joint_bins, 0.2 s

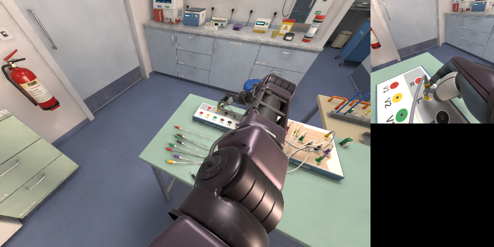R joints 35 93 -114 44 53 61 117, 256 -661 917, 49 51 -71, 72 -70 0, 1, tips 12 30 105, 13 49 106, 5 38 52, -8 36 47, -18 35 43. Torso joints 692. Base. Head -56 48. Camera 93 -70 1412, 37 -56 -74, -83 -55 0

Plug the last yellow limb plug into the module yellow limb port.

130 128 135 124 104 123 147 0 128 128 128 128 128 128 128 128 128 128 128 128 128 128 128 128 128 128 128 128 128
